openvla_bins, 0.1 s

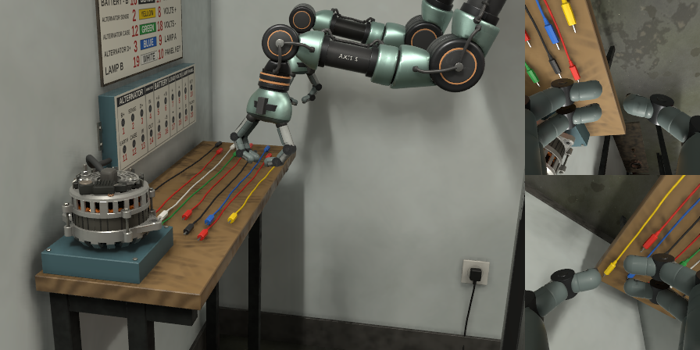R 100 -198 1783, -2 92 38, -91 14 -39, 19, tips 0 -18 130, 12 17 131, -12 17 131. L -5 -20 1244, -17 96 21, 87 25 -43, 18, tips 0 18 129, 12 -17 130, -12 -17 130. Base. Camera 501, 1 -95 -30

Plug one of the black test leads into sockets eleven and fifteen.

128 128 131 129 136 130 37 128 128 128 128 128 128 128 128 128 126 130 127 127 142 132 36 128 128 128 128 128 128 128 128 128 128 128 128
